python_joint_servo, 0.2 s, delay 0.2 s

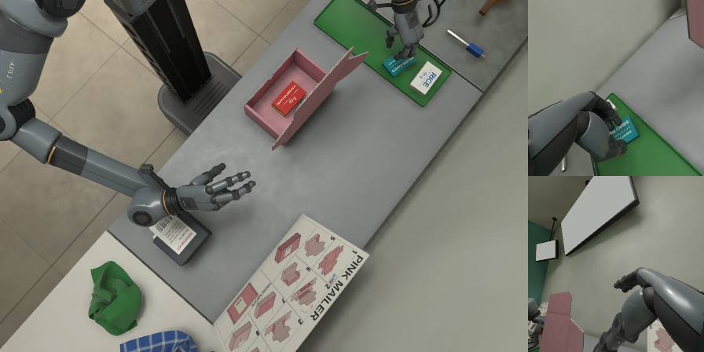R joints -7 65 -23 97 8 49 83, 507 -261 264, 24 91 -33, 68 8 73, 96, tips 17 -13 122, 29 102 125, 6 107 125, -13 40 67. L joints 37 74 -68 94 49 -25 39, 602 361 74, 1 0 -100, -98 21 -1, 26, tips 17 -26 124, 25 -68 125, 6 -68 125, -13 -40 66. Torso joints 805. Base. Camera 626 -299 1011, -8 11 -99, 76 64 1
right.servo_j([-0.119, 1.131, -0.408, 1.699, 0.138, 0.852, 1.457])
right.gripper.move(0.096)
right.move_thumb(0.017, -0.013, 0.122)
right.move_index(0.029, 0.102, 0.125)
right.move_middle(0.006, 0.107, 0.125)
right.move_ring(-0.013, 0.040, 0.067)
left.servo_j([0.641, 1.294, -1.188, 1.645, 0.860, -0.439, 0.677])
left.gripper.move(0.026)
left.move_thumb(0.017, -0.026, 0.124)
left.move_index(0.025, -0.068, 0.125)
left.move_middle(0.006, -0.068, 0.125)
left.move_ring(-0.013, -0.040, 0.066)
torso.move(0.805)
base.move(0.000, 0.000, 0.000)

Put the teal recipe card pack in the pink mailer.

right.move_index(0.029, 0.106, 0.124)
right.move_middle(0.006, 0.107, 0.124)
left.servo_j([0.713, 1.251, -1.232, 1.551, 0.999, -0.420, 0.540])
left.gripper.move(0.041)
left.move_thumb(0.017, -0.018, 0.124)
left.move_index(0.026, -0.076, 0.125)
left.move_middle(0.006, -0.076, 0.125)
left.move_ring(-0.014, -0.040, 0.066)
